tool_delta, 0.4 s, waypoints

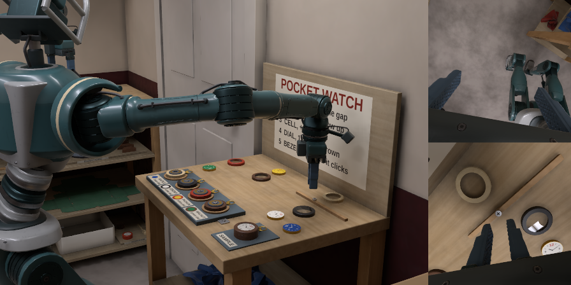R 257 503 1299, -1 100 0, -6 0 -100, 22. L -498 275 1682, 0 100 0, 70 0 -72, 110. Base. Camera 564, 0 29 96, 100 1 0

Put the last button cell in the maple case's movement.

R508499503500501500500 L500500500
